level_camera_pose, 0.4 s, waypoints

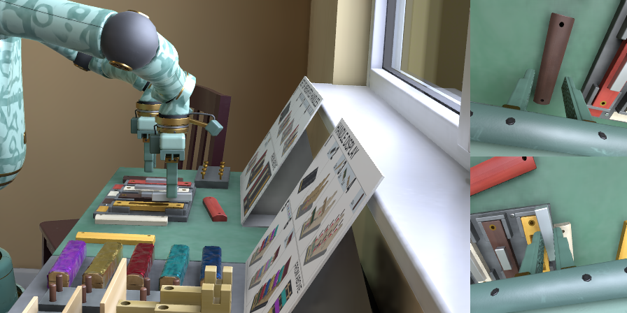R -113 396 1523, 1 100 0, 7 0 -100, 15. L -189 415 1833, 1 100 0, -2 0 -100, 40. Camera 460, 1 21 98, 100 -4 0
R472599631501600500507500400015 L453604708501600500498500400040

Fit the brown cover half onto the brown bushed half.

R460601637500600500498500400000 L453604708500600501499501400040
